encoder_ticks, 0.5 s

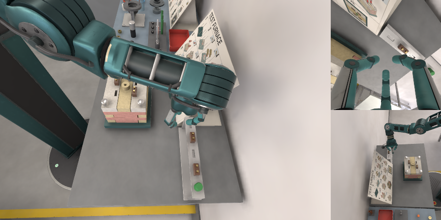R joints -17 45 41 36 -104 67, 530 206 170, -1 -1 -100, 70 -72 0, 35, tips 0 -26 152, 22 13 153, -22 13 152. Torso joints 813. Base. Camera 608 -37 605, -26 47 -85, 83 56 5
1849,2564,2514,2458,859,2814,35,0,-26,152,22,13,153,-22,13,152,813,0,0,2048

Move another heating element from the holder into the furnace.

1877,2496,2607,2481,1196,3263,35,0,-26,152,23,12,153,-23,13,153,813,0,0,2048
